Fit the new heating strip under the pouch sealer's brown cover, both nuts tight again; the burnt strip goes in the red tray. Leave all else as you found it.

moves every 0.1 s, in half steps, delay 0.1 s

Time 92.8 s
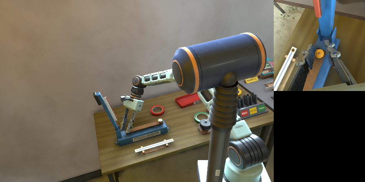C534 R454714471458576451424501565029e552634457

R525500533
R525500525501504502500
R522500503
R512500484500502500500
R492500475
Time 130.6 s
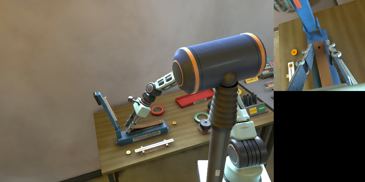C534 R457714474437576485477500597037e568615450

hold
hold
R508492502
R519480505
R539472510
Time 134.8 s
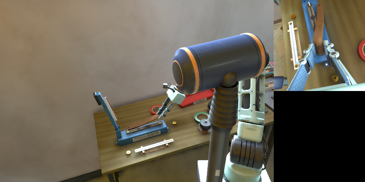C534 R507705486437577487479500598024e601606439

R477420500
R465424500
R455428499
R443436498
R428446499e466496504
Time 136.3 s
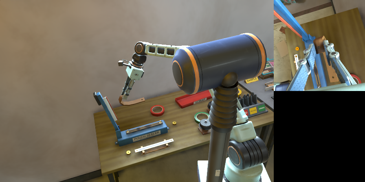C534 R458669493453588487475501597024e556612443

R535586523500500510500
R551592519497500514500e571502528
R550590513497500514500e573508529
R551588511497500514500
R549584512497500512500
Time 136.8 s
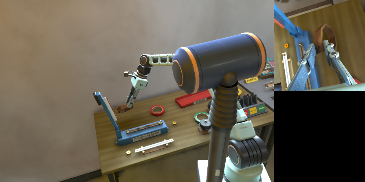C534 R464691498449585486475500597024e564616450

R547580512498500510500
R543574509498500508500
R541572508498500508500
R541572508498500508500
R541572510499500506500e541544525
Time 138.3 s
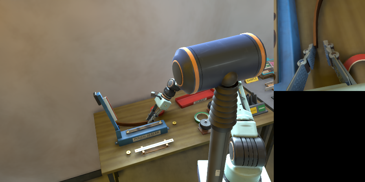C534 R489732505438577484475500597024e588635462

hold
hold
hold
R500500502498500500511
hold
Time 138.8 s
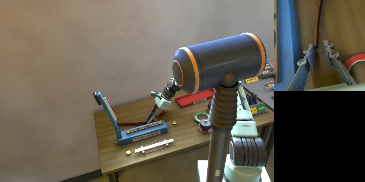C534 R489732505438577484475500597024e588635462

R500500500500500500500
hold
hold
R508488502
R516470504
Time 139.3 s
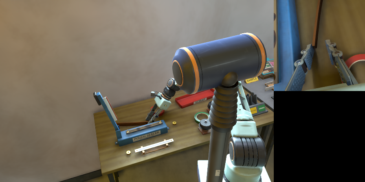C534 R489732505438577484475500597035e588635462

R522448501
R524432496
R523416483e527448468
R522414470
R530434448
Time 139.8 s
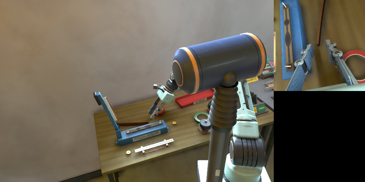C534 R495717504438577484475500597035e592625457

R537462427
R538496423
R532518432
R517532455
R504540483
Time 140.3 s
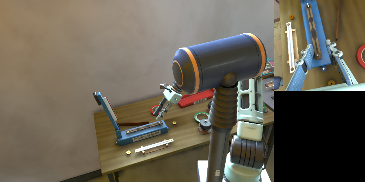C534 R503709486438577485475499597035e602612444

R499540498
R497534497
R498520500
hold
hold
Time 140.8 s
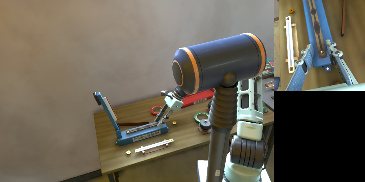C534 R504718484438577484475500597035e602616448

hold
R499500504
R500500506e507508506
Re507508506
hold
hold
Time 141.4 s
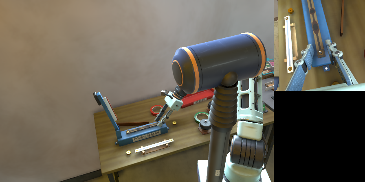C534 R504718485438577484475500597035e603617448

R500500502500500502479
hold
hold
hold
hold
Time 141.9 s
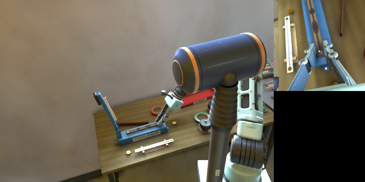C534 R504718485437576484475500597020e604617449

hold
R500498500500500498493
R498492500501500496504
R498486500501500494500
R498482500502500492500
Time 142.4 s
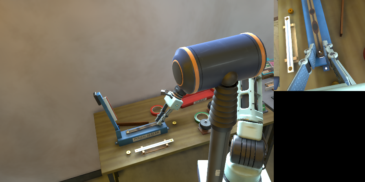C534 R504717485439578484475500597020e602615447

R498478500502500492500
R496476499502500490500
R496474499502500490500
R496482499501502494500
R500492498
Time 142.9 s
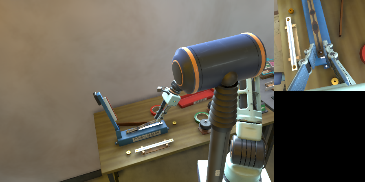C534 R503711485446583486475500597020e596608443

R501500494500504500500
R502504492
R503510495499502504500
R504512499499502506500
R502510500
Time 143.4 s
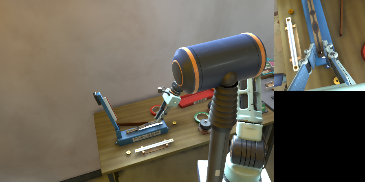C534 R503712484444582487477500597020e597608442

hold
hold
hold
R500500500500500500514
hold
hold
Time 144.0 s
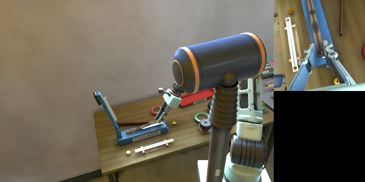C534 R503713484443581487478500598025e598609443

hold
R498500500
R484502496
R465504491500500502500
R443508488499500504500
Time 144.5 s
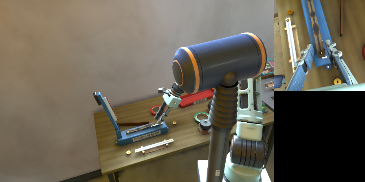C534 R502713483443581487478500598034e597609443

R428510484499500504500
R420510482499500504500
R420510482
R420510482501500504500
R420510482501500504500e456522518
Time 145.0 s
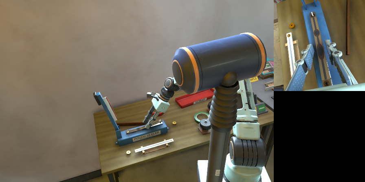C534 R483715479441579486478501597034e586612448

R422510483501500504500
R426508483499500504500
R442506485499500504500
R461504492
R481502495501502502500
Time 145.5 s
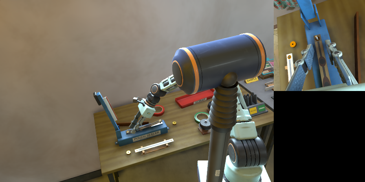C534 R463718474438577485477501597034e573617452

hold
hold
hold
R500500500500500500480
hold
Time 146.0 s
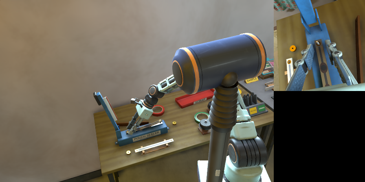C534 R461718474437577486478500598034e572617452

hold
hold
hold
hold
R501498502500500500493
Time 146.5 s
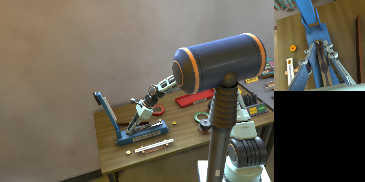C534 R461718473437577486478500597020e572617452

R501486502500500500504
R500472502
R500462502
R501456502501500496500
R510448509503500488500
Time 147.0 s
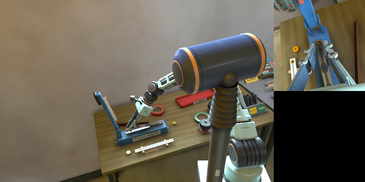C534 R461711474438578486478500597020e572613448

R522444512504500483500
R547450528504500483500
R573458547503498488500
R585466556501496494500e546492499
R588474559501496496500
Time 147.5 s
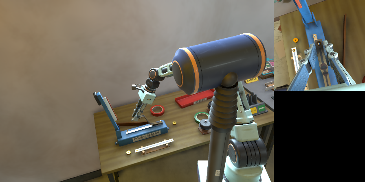C534 R475698483448585488477500597020e575605441

R589484557501496496500
R591492558
R593498558500496500500
R593500558500496500490
R585502554e539520516
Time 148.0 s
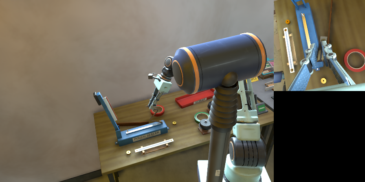C534 R497695497449585487475500597014e584606442

R550502531
R516500508499498498508
hold
R498500500500500500500
hold
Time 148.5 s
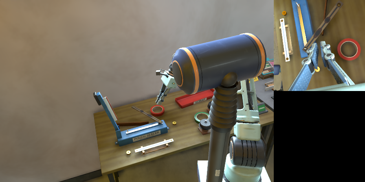C534 R507695503450586486474501596014e590608444

hold
R500500500
R500500500500500500513
R497506495500510498500
R491514487501524494500
R483522479503544488500
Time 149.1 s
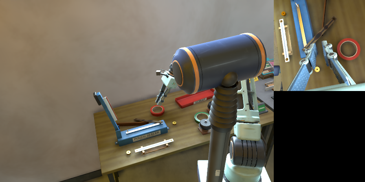C534 R506696502450586489479500598027e589606441

R478530472502560482500
R475534469500568482500
R473536468499572481500
R474536471496570483500
R476534473496562484500
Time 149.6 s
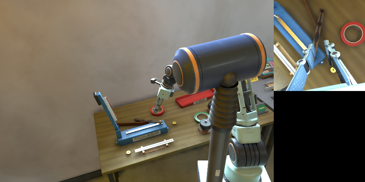C534 R500705495463592511530500595027e574596429

R485536484497542489500
R494534492497518495500
R500524498
Re492502500
hold
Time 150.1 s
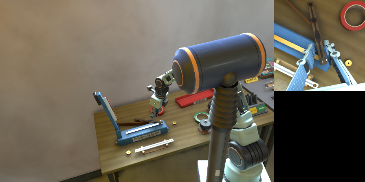C534 R497714491475595518558500581027e561595425

hold
hold
hold
R500500502
hold
hold
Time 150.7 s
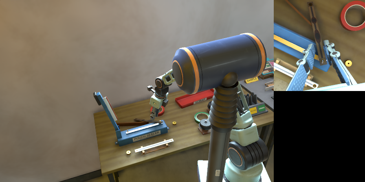C534 R497713491475595518558500581027e561595425

hold
R499510498
R497518495
R499522498e485504500
R500520500e484504500
R498520500e487506501
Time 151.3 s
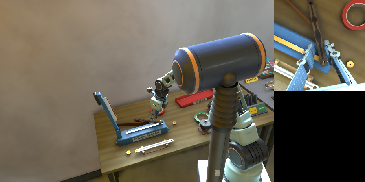C534 R496717491475595518558500581027e559596425

R500518500e489504501
hold
hold
hold
R500500500500500500487
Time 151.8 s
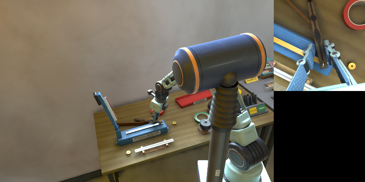C534 R496720491475595518558500581028e557597426

hold
hold
hold
hold
hold
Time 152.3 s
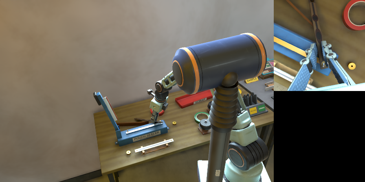C534 R496719491475595518558500581015e557597426

R502506500
hold
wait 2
R500500500
hold
hold
